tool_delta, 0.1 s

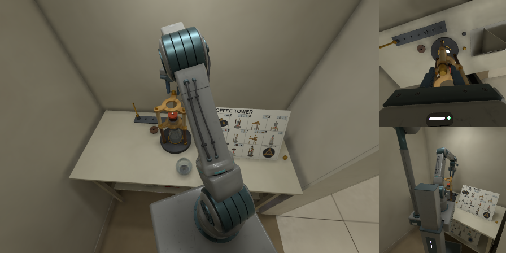R -83 525 639, -3 99 -15, 97 0 -24, 40. Base. Head -19 52. Camera 861, 0 79 62, 100 0 0

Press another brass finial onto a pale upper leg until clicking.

R498502483500500500500 B500500500
